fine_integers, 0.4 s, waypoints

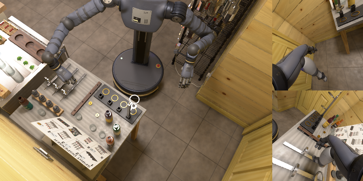R 563 -381 116, 0 0 -100, 39 92 0, 31, tips 15 24 124, 24 69 125, 7 70 125, -9 40 66, -21 39 59. L 394 347 145, 0 0 -100, -100 0 0, 96, tips 15 12 123, 21 -106 124, 4 -106 125, -13 -107 122, -28 -104 102. Base. Camera 1155 137 1463, -42 -5 -91, -21 98 4
56347,-38139,11562,-6288,-30776,-23,3075,1550,2370,12384,2353,6937,12518,672,6953,12478,-946,4024,6563,-2140,3936,5938,39376,34712,14508,22215,-22212,-3,9600,1503,1198,12309,2111,-10566,12424,401,-10620,12530,-1256,-10691,12154,-2816,-10436,10222,0,0,0

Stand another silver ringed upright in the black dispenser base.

56377,-38123,1572,-6293,-30777,-11,3091,1557,2377,12385,2351,6941,12516,673,6937,12472,-947,4027,6576,-2125,3944,5934,39371,34714,14510,22224,-22213,1,9600,1503,1198,12309,2111,-10566,12424,401,-10620,12530,-1256,-10691,12154,-2816,-10436,10223,-5,0,5
